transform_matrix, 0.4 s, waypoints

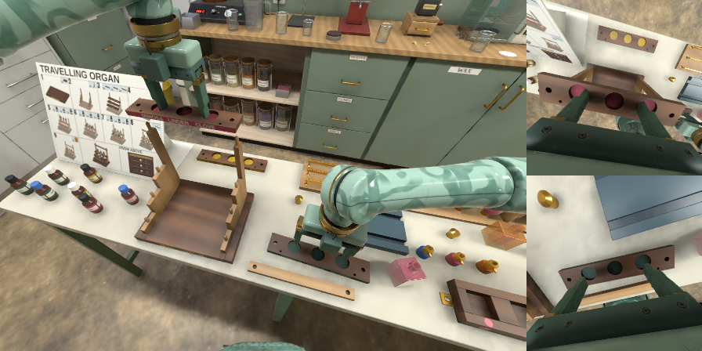R 354 -132 57, 0 1 -100, -31 -95 -1, 99. L 548 162 284, 0 0 -100, -25 -97 -1, 82. Base. Head 0 50. Camera 171 0 521, 64 0 -77, 0 -100 0
right matrix: 0.950 -0.311 0.003 0.354 -0.311 -0.950 0.008 -0.132 0.000 -0.009 -1.000 0.057; gripper: 0.099
left matrix: 0.969 -0.245 0.005 0.548 -0.245 -0.969 0.004 0.162 0.004 -0.005 -1.000 0.284; gripper: 0.082
base: 0.000 0.000 0.000
head: 0.000 0.871

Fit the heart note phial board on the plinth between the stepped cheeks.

right matrix: 0.950 -0.311 0.004 0.354 -0.311 -0.950 0.007 -0.132 0.001 -0.008 -1.000 0.057
left matrix: 0.971 -0.239 -0.007 0.484 -0.239 -0.971 0.004 0.200 -0.007 -0.002 -1.000 0.241; gripper: 0.072
